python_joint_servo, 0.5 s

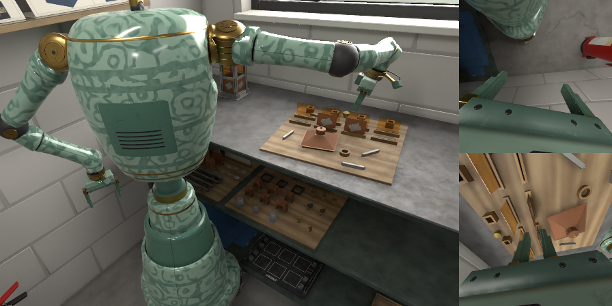R joints 114 111 -115 68 134 -103 -70, 193 -702 997, 14 25 -96, -85 52 1, 22. L joints -10 52 -54 97 33 -55 103, 131 324 646, 1 1 -100, -56 83 0, 110. Torso joints 402. Base. Camera -871 -263 1497, 84 4 -54, 1 -100 -6
right.servo_j([1.988, 1.936, -2.003, 1.183, 2.340, -1.795, -1.214])
right.gripper.move(0.022)
left.servo_j([-0.174, 0.901, -0.948, 1.687, 0.580, -0.956, 1.804])
left.gripper.move(0.110)
torso.move(0.402)
base.move(0.000, 0.000, 0.000)

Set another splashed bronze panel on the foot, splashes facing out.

right.servo_j([2.024, 1.928, -2.115, 1.160, 2.311, -1.690, -1.284])
left.servo_j([-0.174, 0.899, -0.948, 1.683, 0.580, -0.954, 1.802])
